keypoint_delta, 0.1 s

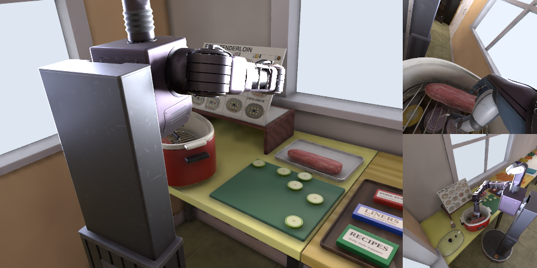R -139 444 1034, 0 100 0, -99 0 -14, 36, tips 13 6 104, 13 73 105, 6 37 62, -8 34 55, -18 33 50. Base. Camera 628, -3 43 90, 100 8 0

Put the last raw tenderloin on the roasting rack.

R558483492504500482495500515t500498500i500502500m500501500r500500499l501500499 B500500500
